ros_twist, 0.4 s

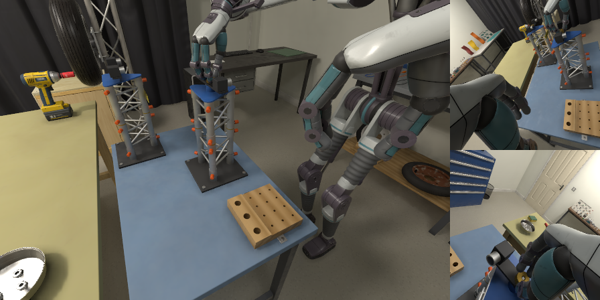R 604 -96 1090, 4 3 -100, 89 46 5, 15, tips 21 38 153, 34 73 155, 9 74 154. L 561 380 1134, 0 0 -100, -70 71 0, 48, tips 21 -24 153, 34 -92 155, 10 -93 155. Base. Camera 797 528 1283, -29 -75 -60, -93 36 -1

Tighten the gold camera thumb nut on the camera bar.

right_twist: {linear: {x: 0.002, y: 0.001, z: 0.000}, angular: {x: 0.00, y: 0.01, z: -1.68}}
right_gripper: {position: 0.001}
right_thumb: {thumb_x: 0.000, thumb_y: 0.000, thumb_z: 0.000}
right_index: {index_x: 0.000, index_y: 0.000, index_z: 0.000}
right_middle: {middle_x: 0.000, middle_y: 0.000, middle_z: 0.000}
left_twist: {linear: {x: 0.000, y: 0.000, z: 0.000}, angular: {x: 0.00, y: 0.00, z: 0.00}}
left_gripper: {position: 0.049}
left_thumb: {thumb_x: 0.000, thumb_y: 0.000, thumb_z: 0.000}
left_index: {index_x: 0.000, index_y: 0.000, index_z: 0.000}
left_middle: {middle_x: 0.000, middle_y: 0.000, middle_z: 0.000}
cmd_vel: {linear: {x: 0.000, y: 0.000}, angular: {z: 0.000}}
